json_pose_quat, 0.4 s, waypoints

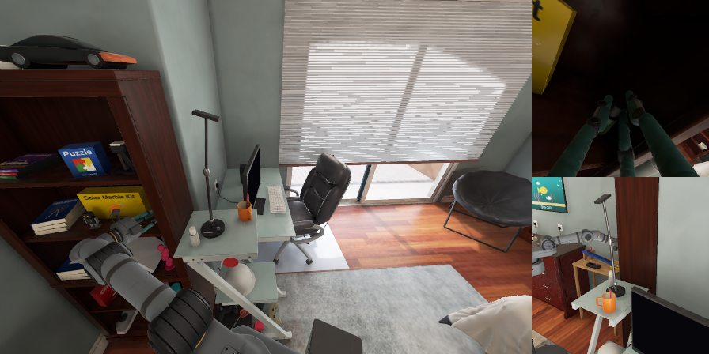R 722 -363 156, 0 -99 -15, -18 -15 97, 31. Base. Camera -26 85 753, 33 -80 -50, -93 -38 0
{"arm": {"position": [0.722, -0.363, 0.156], "rotation": [0.648, 0.756, -0.067, 0.060], "gripper": 0.031}, "base": [0.000, 0.000, 0.000]}

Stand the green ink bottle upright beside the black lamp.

{"arm": {"position": [0.730, -0.359, 0.164], "rotation": [0.647, 0.757, -0.055, 0.069], "gripper": 0.021}}
